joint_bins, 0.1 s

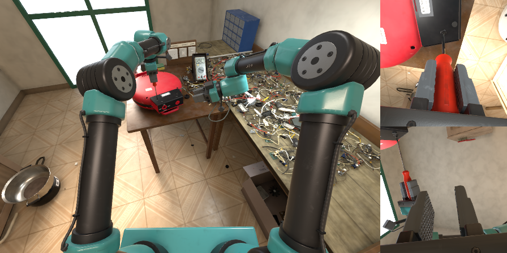R joints -7 39 89 59 57 -115, 642 -36 281, 8 92 -38, -100 9 0, 29. L joints -12 54 52 -20 78 122, 798 187 280, 2 -1 -100, -97 -26 -2, 21. Camera 47 -1 739, 66 -1 -75, -1 -100 0

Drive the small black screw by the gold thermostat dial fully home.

128 128 128 128 128 128 80 128 127 130 128 126 100 0
